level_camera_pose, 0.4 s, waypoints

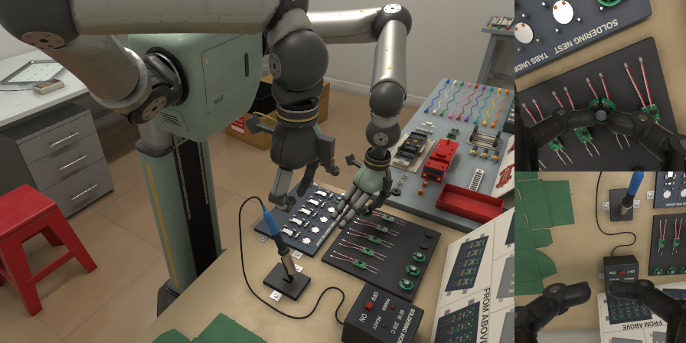R 50 399 485, 1 100 0, 57 0 82, 16, tips 0 -18 129, 23 99 133, 0 16 131, -23 99 133. L 263 667 753, -4 100 -3, 89 5 46, 9, tips 0 15 129, 23 -88 140, 0 -12 131, -23 -102 130. Base. Camera 711, -2 57 82, 100 4 0
R512600371501600500557500582016t500500500i500500500m500500500r500500500 L566667438496600497589505546009t500500500i500500500m500500500r500500500 B500500500

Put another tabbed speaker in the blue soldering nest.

Ri500505496r500505496 L550667449497600497573505568005t500499500i500496497m500502499r500497497
